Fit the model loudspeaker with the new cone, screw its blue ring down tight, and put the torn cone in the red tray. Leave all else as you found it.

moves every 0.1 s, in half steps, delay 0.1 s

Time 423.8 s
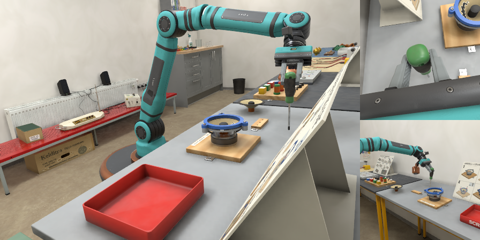C517 R587540459466567434411500545032

R502516511
R499514504
hold
hold
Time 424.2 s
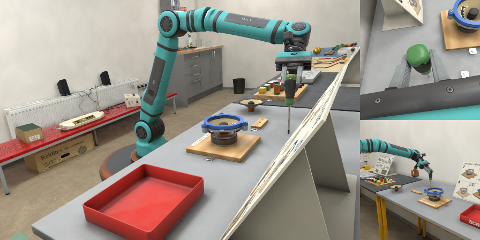C517 R588542460464562430411500545032

hold
R498506499503500499506
hold
hold
R497508501
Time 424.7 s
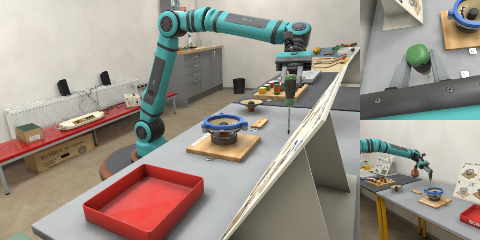C517 R588542460464562430411500545033

hold
R497510501507500497506
R499512502517500492500
R499512502528500487500
R499514502535500483506
R499516502539500480500
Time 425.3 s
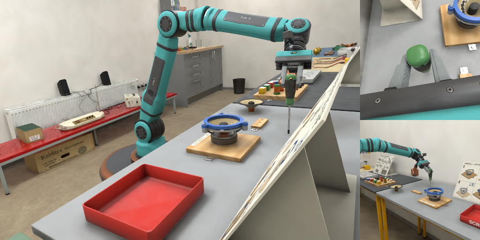C517 R588543461468571437411500545033

R498514503542500480500
R499514504542500480500
R498514503542500480500
R499514504542500480500
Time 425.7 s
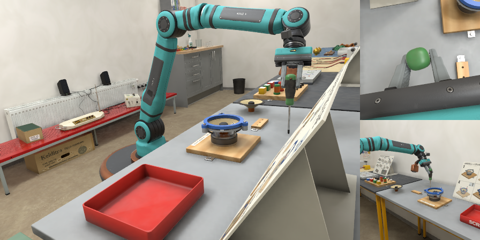C517 R588544461477586455411500545033

R501512503542500480500
R501512506542500480500
R499512504543500478500
R499510504543500478500
